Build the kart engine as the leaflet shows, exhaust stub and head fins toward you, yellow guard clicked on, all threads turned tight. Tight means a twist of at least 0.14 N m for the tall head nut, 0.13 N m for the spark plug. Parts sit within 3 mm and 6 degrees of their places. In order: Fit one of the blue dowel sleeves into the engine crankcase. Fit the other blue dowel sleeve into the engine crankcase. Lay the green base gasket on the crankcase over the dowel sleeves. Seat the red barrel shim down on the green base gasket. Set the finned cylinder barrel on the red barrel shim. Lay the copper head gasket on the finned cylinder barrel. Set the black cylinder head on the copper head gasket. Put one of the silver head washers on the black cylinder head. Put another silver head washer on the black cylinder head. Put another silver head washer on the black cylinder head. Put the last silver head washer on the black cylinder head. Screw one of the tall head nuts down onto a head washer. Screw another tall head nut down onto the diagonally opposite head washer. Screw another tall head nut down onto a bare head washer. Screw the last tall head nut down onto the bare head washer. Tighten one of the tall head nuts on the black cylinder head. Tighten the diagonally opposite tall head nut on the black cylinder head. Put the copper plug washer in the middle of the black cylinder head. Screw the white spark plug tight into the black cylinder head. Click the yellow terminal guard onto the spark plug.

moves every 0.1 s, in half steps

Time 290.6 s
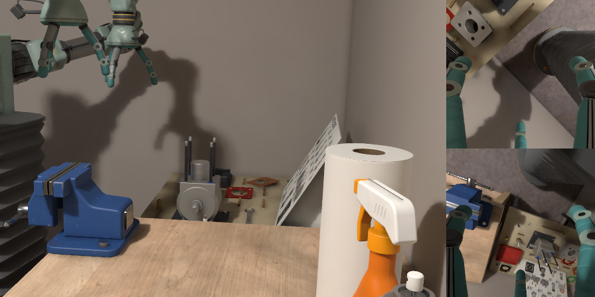C512 R417519536500600500527500596142t500418647i571541647m429541647e393483474 L433532625499600500473499404142t500582647i571459647m429459647e420502688

R498498498 L498498498
B502499504
B508498514
B516496529
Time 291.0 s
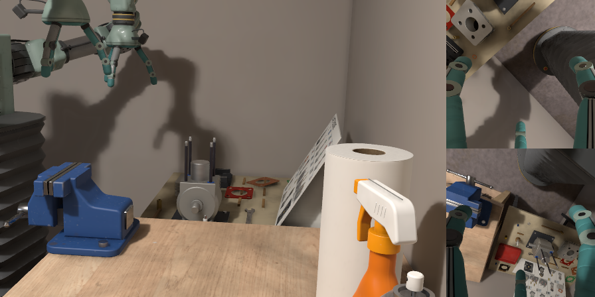C512 R419519537500600500525500597142t500418647i571541647m429541647e395483475 L432532627500600499475499403142t500582647i571459647m429459647e419502688

B525494544
B532493557
B538492567
B542492574
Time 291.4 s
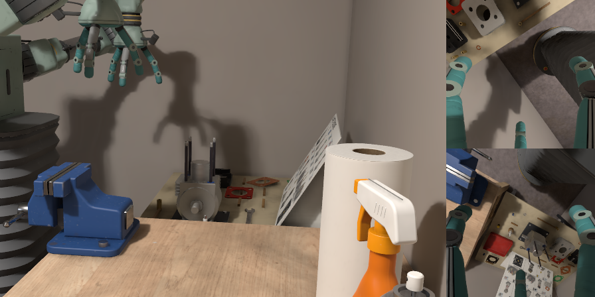C512 R438520546500600500509500600142t500418647i571541647m429541647e420483480 L436533636499600500491499400142t500582647i571459647m429459647e413502694

B544491579
B544491580
B543491578
B540492572
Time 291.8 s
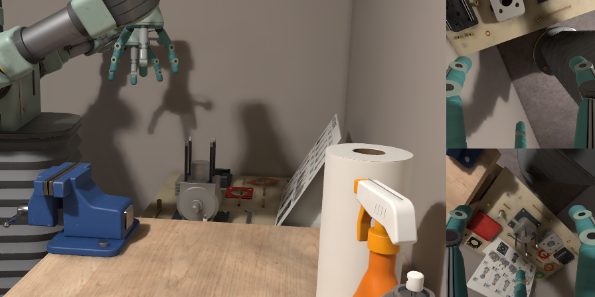C512 R458520562500600500487500599142t500418647i571541647m429541647e456483494 L436532651500600499513499401142t500582647i571459647m429459647e401502702

B536493564
B530494553
B522495540
B514497526
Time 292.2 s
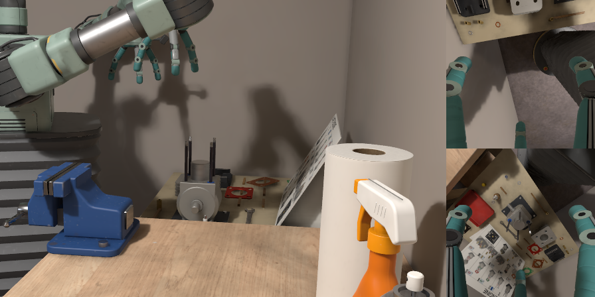C512 R469520576500600500473500596142t500418647i571541647m429541647e478483509 L436533660499600499526499404142t500582647i571459647m429459647e392502706

hold
hold
hold
hold
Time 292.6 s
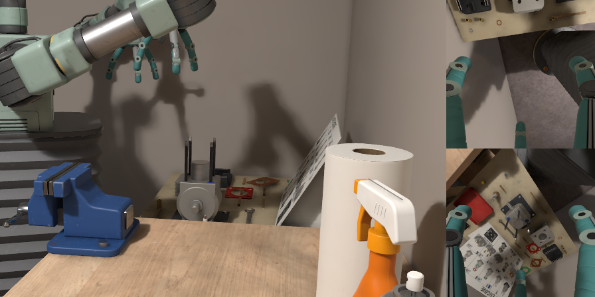C512 R468519576500600500472500596142t500418647i571541647m429541647e481483511 L434532660500600499527499404142t500582647i571459647m429459647e391502706

L503498497
hold
hold
hold
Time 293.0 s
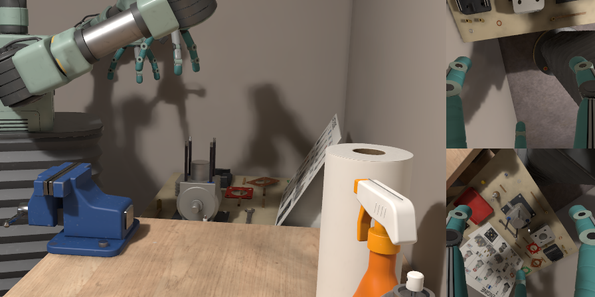C512 R469520576500600500473500596142t500418647i571541647m429541647e481483511 L435532660500600499527499404142t500582647i571459647m429459647e391502706

hold
R496516491500494500500t500505500i496498500m504498500
R497534484500486500500t500512500i490494500m510494500
R497554476500480500500t500511500i490494500m510494500
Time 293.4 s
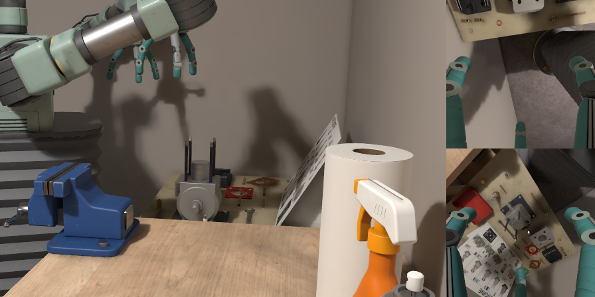C512 R469522575500600500469500595130t500427647i563537647m437537647e481484511 L435532660500600499527499404142t500582647i571459647m429459647e391502706

R496564472500476500500t500509499i491495499m509495499
R494568471500474500500t500506500i491495500m509495500
R494570471500474500500t500505500i490494500m510494500
R494570471500474500500t500506500i490494500m510494500
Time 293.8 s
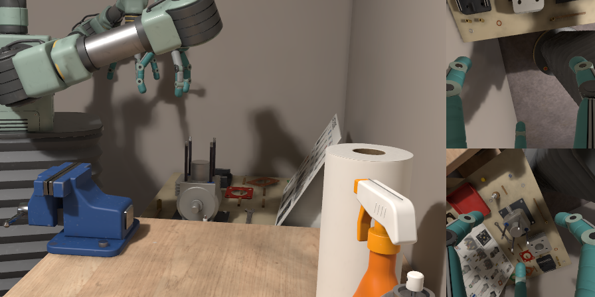C512 R468533571500600499456500590107t500435647i552530647m448530647e484492507 L435532660500600499527499404142t500582647i571459647m429459647e391502706

R494570471502474500500t500507500i490494500m510494500
R494568471502474500500t500508500i490494500m510494500
R494570471500472500500t500508500i490494500m510494500
R494570471500472500500t500508500i490494500m510494500
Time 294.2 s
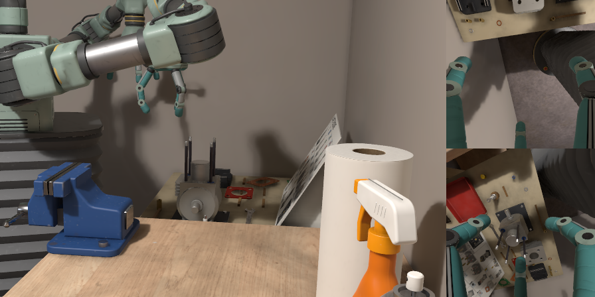C512 R468544567500600500444500583082t500445647i540523647m460523647e486499502 L435532660500600499527499404142t500582647i571459647m429459647e391502706

R494570471500472500500t500508500i490494500m511494500
R494570473500474500500t500509500i489494500m511494500
R494570471500474500500t500511500i489494500m511494500
R494570471500474500500t500512500i489494500m511494500
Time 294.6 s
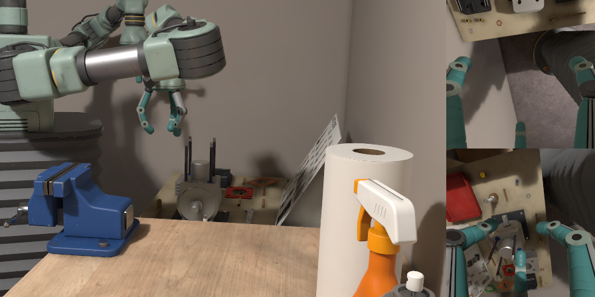C512 R467556563500600500432500574055t500457647i527516647m473516647e487507498 L435532660500600499527499404142t500582647i571459647m429459647e391502706

R494570471500474500500t500512500i489494500m511494500
R492570471500474500500t500512500i495497500m505497500
R494568473500474500500t500513500i495497500m504497500
R494568473500474500500t500512500
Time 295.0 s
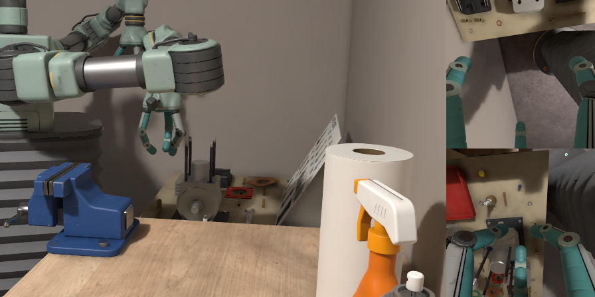C512 R466567559500600500423500563032t500473647i520511647m480511647e487514493 L435532660500600499527499404142t500582647i571459647m429459647e391502706

R494570473500472500500t500506497i489494495m511494495
R494570471502472500500t500503500i499500500m501500500
R494570471502472500500t500502500
R494570471502474500500m496502502
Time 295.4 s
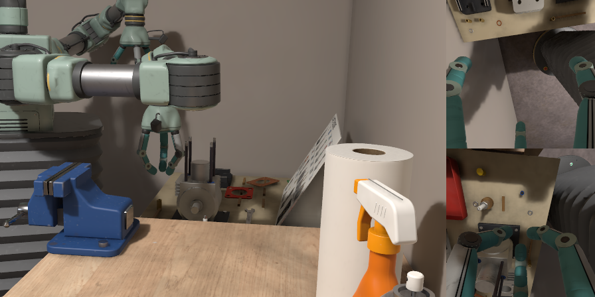C512 R466578555500600500414500551025t500479646i517510647m483510647e486520488 L435532660500600499527499404142t500582647i571459647m429459647e391502706

R494570473500474500500
R494570473500474500500i501500500
R494570473500474500500
R494570471500474500500
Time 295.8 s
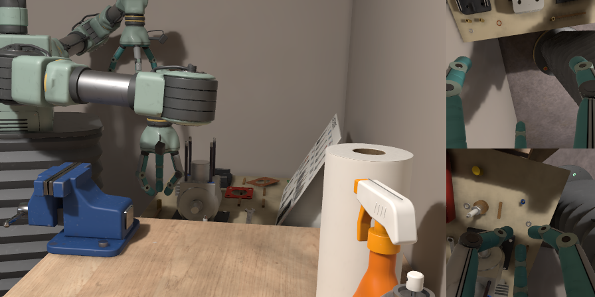C512 R465589551500600500408500539025t500479646i518510647m482510647e484527484 L435532660500600499527499404142t500582647i571459647m429459647e391502706

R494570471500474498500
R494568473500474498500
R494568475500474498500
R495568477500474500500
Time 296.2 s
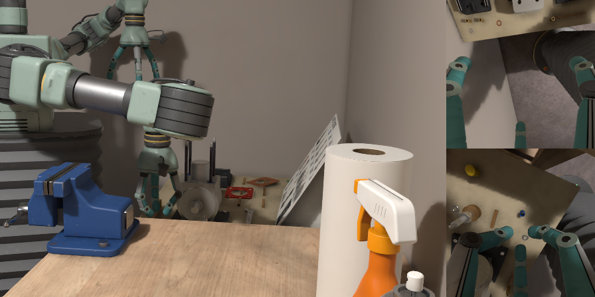C512 R464601547500600500403500525025t500479646i518510647m482510647e482533480 L435532660500600499527499404142t500582647i571459647m429459647e391502706

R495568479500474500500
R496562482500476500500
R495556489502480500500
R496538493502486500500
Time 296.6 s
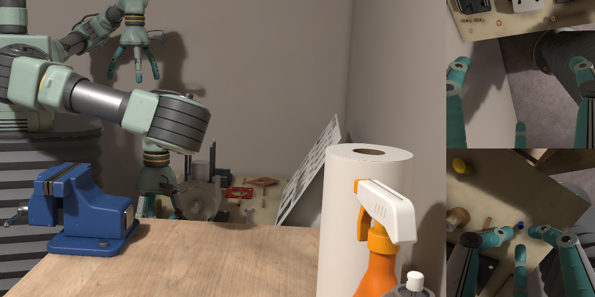C512 R464611544500600500401500513025t500479646i518510647m482510647e480538478 L435532660500600499527499404142t500582647i571459647m429459647e391502706

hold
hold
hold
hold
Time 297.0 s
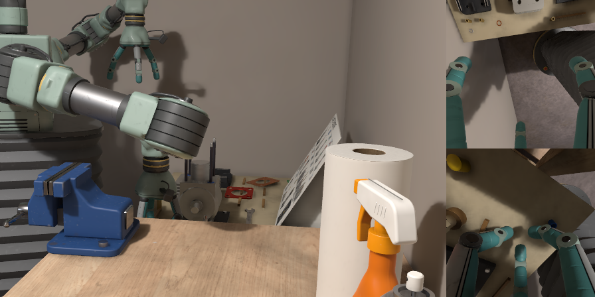C512 R464612544500600500401500510025t500479646i518510647m482510647e480539477 L435532660500600499527499404142t500582647i571459647m429459647e391502706

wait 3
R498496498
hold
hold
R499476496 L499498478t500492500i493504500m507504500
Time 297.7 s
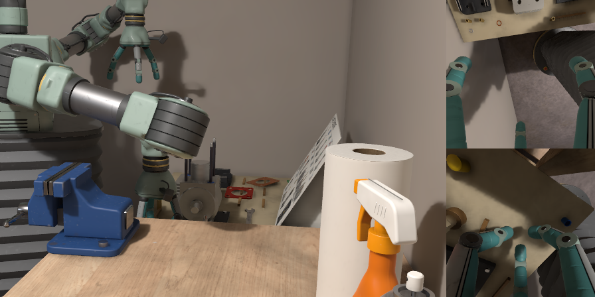C512 R464612544500600500401500511025t500479646i518510647m482510647e480539477 L435532660500600499527499404142t500582647i571459647m429459647e391502706

R503454493 L502498454500498500500t500488500i489506500m511506500
R508418488 L506498423500496500500t500489500i490506500m510506500
R511390483e499422478 L509498400500494500500t500492500i491505500m509505500
R514364479 L507498384500494500500t500494500i490506500m510506500e608488452
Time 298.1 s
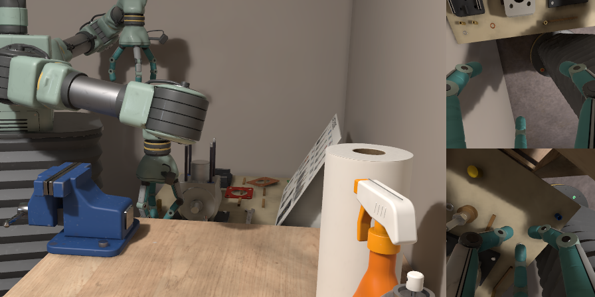C512 R465600543500600501401500511025t500479646i518510647m482510647e480533475 L436532649500600500529500404118t500568647i557467647m443467647e399502703

R514350479 L508498377500494500500t500495500i490506500m510506500e616486440
R513342477 L507498375500494500500t500494500i491506500m509505500
R513340477 L507498375500494500500t500493500i490506500m510506500
R513338477498500500500 L507498375500494500500t500492500i490506500m510506500
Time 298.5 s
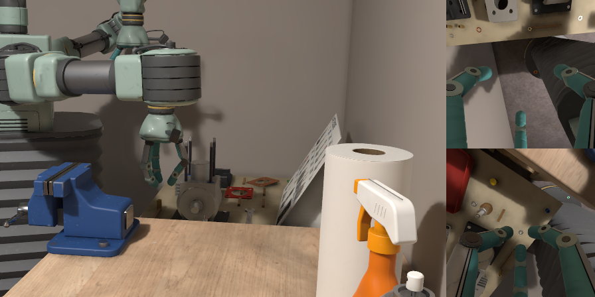C512 R468576539500600501401500511025t500479646i518510647m482510647e478517470 L438532630499600500532500405094t500559647i545474647m455474647e418500693

R514338479 L507498375500494498500t500492500i490505500m510506500
R514338479 L508498377498494498500t500492500i490506500m510506500
R514338479 L508500377498494498500t500491500i489506500m510506500
R515348474 L508500377498494500500t500492500i489506500m511506500e593504383
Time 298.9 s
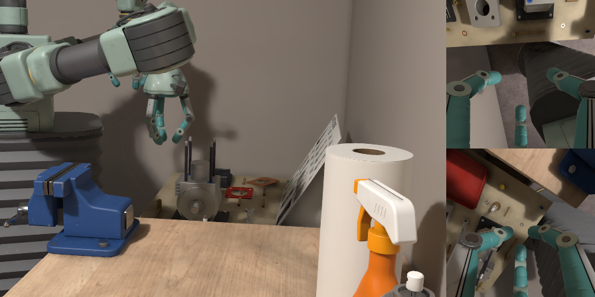C512 R471551536500600500401500511025t500479646i518510647m482510647e473502467 L440532611500600500535500407068t500549647i533481647m467481647e435499678

R518362471 L508498377500494500500t500489500i489506500m511506500e584502379
R523402466 L506498378500494500500t500488500i489506500m511506500
R525440464 L506498378500494500500t500488500i490506500m510506500
R518472471 L506502378500494498500t500487499i495503499m505503499
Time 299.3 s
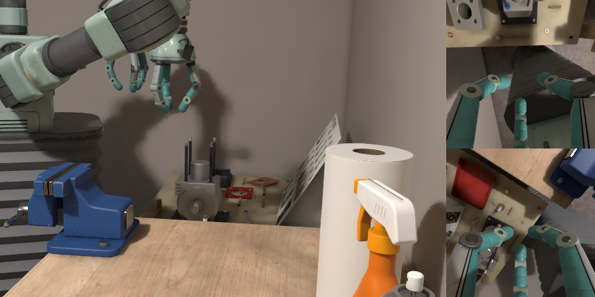C512 R474536530500600500401500511025t500479646i518510647m482510647e467493463 L441532592499600500538501408040t500535647i521488647m479488647e448498658

L508506379500494498500t500487499i496502499m504502499
L509514381498494498500t500495499e540512383
L508524386498494500500t500494497i488507495m512507495
L506536388496494501500t500498500i499501500m501501500
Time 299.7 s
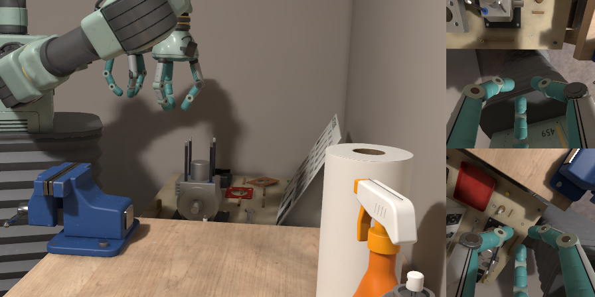C512 R475536529500600500401500511025t500479646i518510647m482510647e466493462 L443535573500600500541500409022t500524645i514492644m486492644e455499639

L505550392498494498500t500498501i502499501
L505564401496492499500t500499502
L505574409496492499500t500499500i499500500m501500500
L503586420496492499500t500490496i486508493m514508493
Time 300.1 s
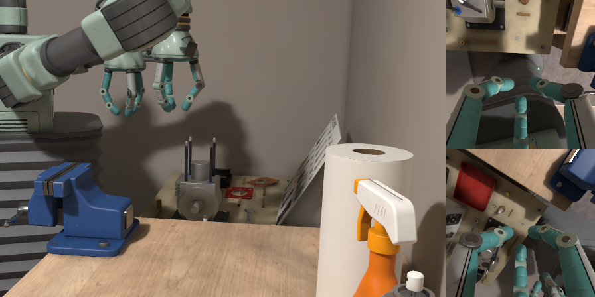C512 R475536529500600500401500511025t500479646i518510647m482510647e466493462 L445545557499600499545499411024t500523646i516490646m484491646e458505624

L503594430496494499500t500498500i501500500m499499500e512584442
L501600440496494499500m495497502e509586455
L502606446494494499500e506594462
L502608452494494499500e501590467
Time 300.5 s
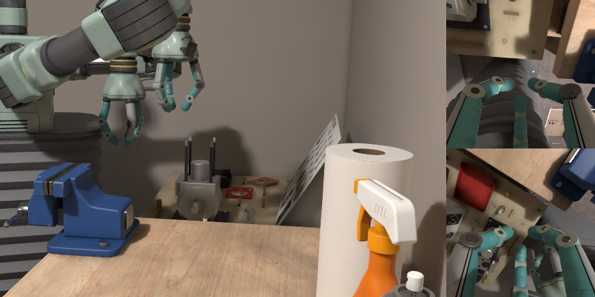C512 R475536529500600500401500511025t500479646i518510647m482510647e466493462 L446561547500600497548497412025t500521646i517490646m482490646e460518616

Re500498498 L500610455494494501500e498592474
L501610457494494501500i501499501e494590473
L501610459494494501500e491586475
L500610461496494499500e487588478
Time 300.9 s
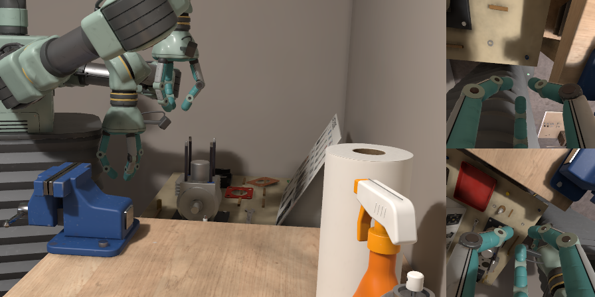C512 R475536529500600500401500511025t500479646i518510647m482510647e466493462 L446579540499600494551496414027t500521646i519489647m482489646e459531611

L501610465496494499500
L499608467496494499500
L500608471
L499606478496496499500e484558491
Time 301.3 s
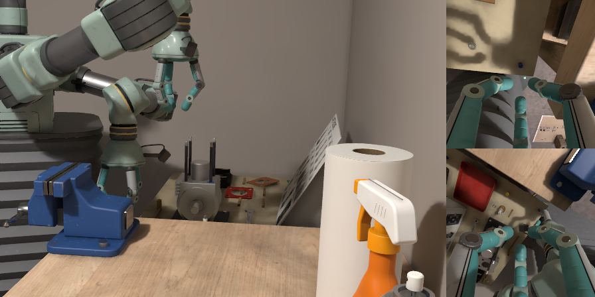C512 R475536529500600500401500511025t500479646i518510647m482510647e466492462 L447596535499600493554494416027t500521646i519489647m482489646e457544608

L499604484498496498500e483556496
L498592490498494498500
L497576497
L498548498
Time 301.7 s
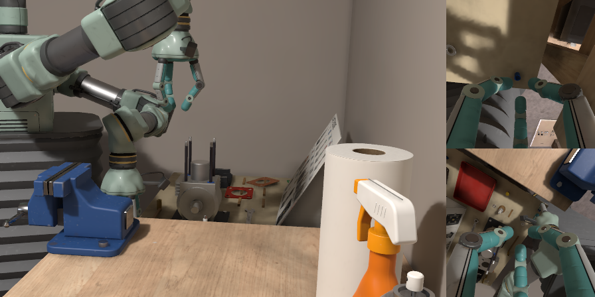C512 R475536529500600500401500511025t500479646i518510647m482510647e466492462 L447610533500600492556493417027t500521646i519489647m482489646e454553607

hold
L498506500
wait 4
L497496503
R497496505 L497494503
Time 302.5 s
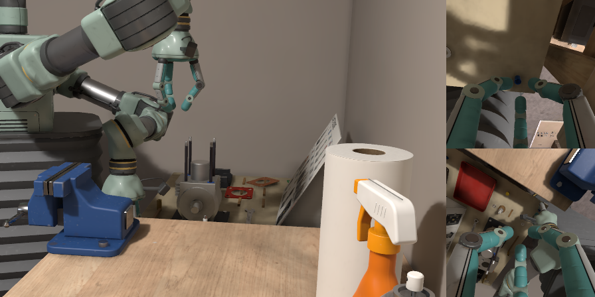C512 R475536529500600500401500511025t500479646i518510647m482510647e466492462 L447612533500600492556493417027t500521646i519489647m482489646e453555607

hold
hold
R497498503
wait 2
L497510503
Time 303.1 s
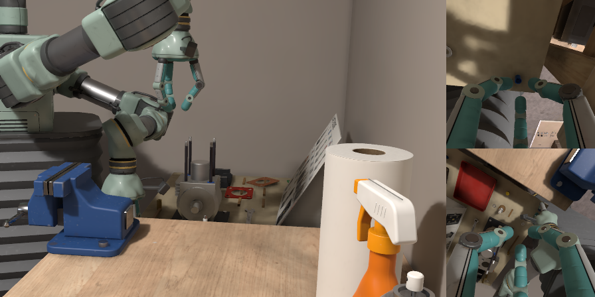C512 R475536529500600500401500511025t500479646i518510647m482510647e466492462 L447612533500600492556493417027t500521646i519489647m482489646e453555608

L497522505
L497530505
L497530503
L496526501498500500500
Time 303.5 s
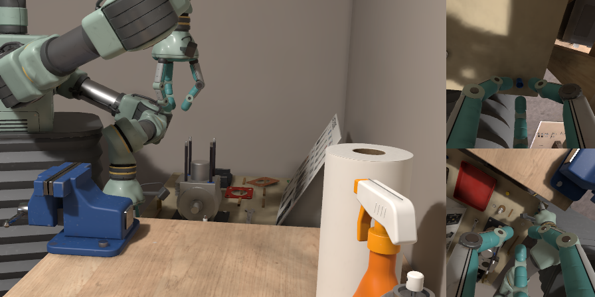C512 R475536529500600500401500511025t500479646i518510647m482510647e466492462 L447616533500600492556493417027t500521646i519489647m482489646e453557608

L496522501
L498514502
hold
hold
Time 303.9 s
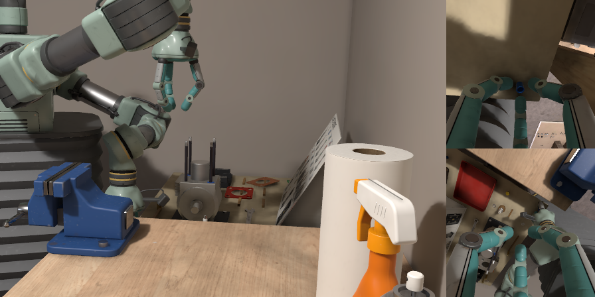C512 R475536529500600500401500511025t500479646i518510647m482510647e466492462 L447619533500600491556493418027t500521646i519489647m482489646e452559608

hold
hold
Lt500495500i495503500m504502500
hold
Lt500495500i495503500m504503500
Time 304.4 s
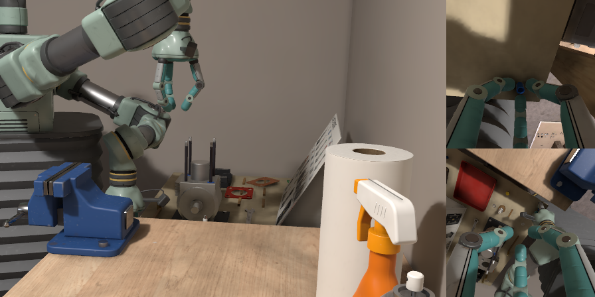C512 R475536529500600500401500511025t500479646i518510647m482510647e466492462 L447619533500600491556493418019t500517646i515491647m485491647e452559609

Lt500495500i495503500m504503500
Lt500495500i495503500m504503500
Lt500495500i495503500m505502500
Lt500495500i494503499m505502500
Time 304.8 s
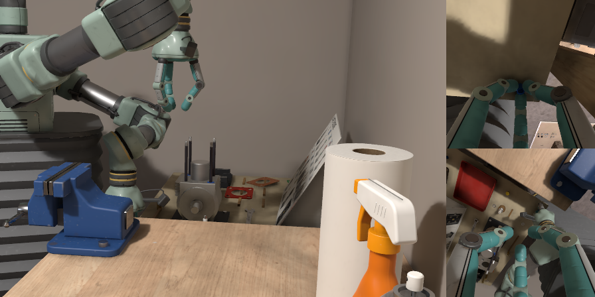C512 R475536529500600500401500511025t500479646i518510647m482510647e466492462 L447619533500600491556493418010t500512647i511494648m488493647e452559609

Lt500498499i496502498m503502498
Lt500495497i492505495m507505495
hold
Lt500495497m507504496
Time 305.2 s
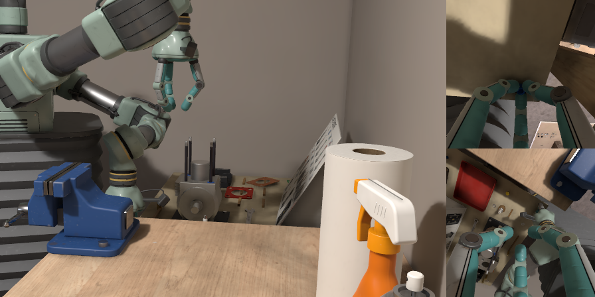C512 R475536529500600500401500511025t500479646i518510647m482510647e466492462 L447619533500600491556493418008t500512647i510495647m489494646e452559609

Li493504496
Lm507503497
hold
hold
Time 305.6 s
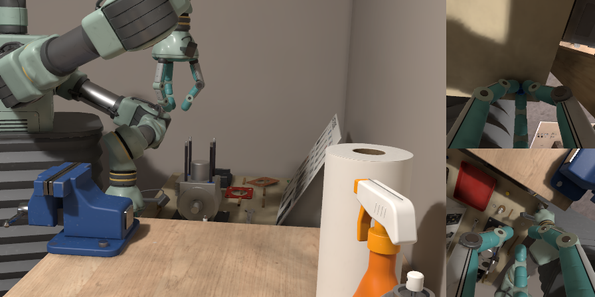C512 R475536529500600500401500511025t500479646i518510647m482510647e466492462 L447619533500600491556493418008t500512646i510495647m489494647e452559609

L498476500
L497452505
L497416515502500500500
L496388529504498499500
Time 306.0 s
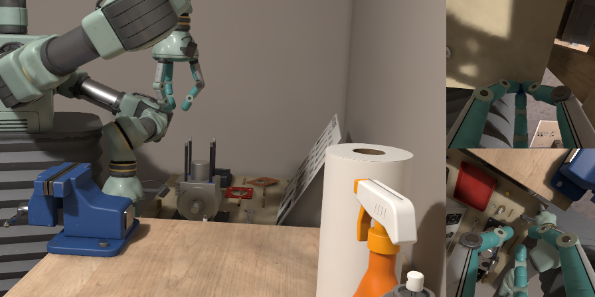C512 R475536529500600500401500511025t500479646i518510647m482510647e466492462 L447612534500600491556493418008t500512646i510495647m489494647e453556609

L498366546e531414528
L497356560506496501500e529408541
L497350568506496501500e526400541
L500350574508496500500e522392544
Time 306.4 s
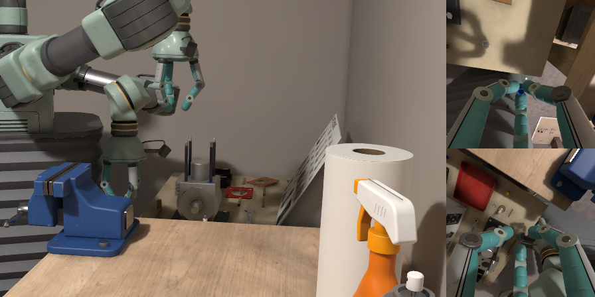C512 R475536529500600500401500511025t500479646i518510647m482510647e466492462 L447590543500600494558495419008t500512646i510495647m489494647e458542614

L509352578508496500500e517392558
L526360582508496500500
L550374587506496501500
L575392590506496501500
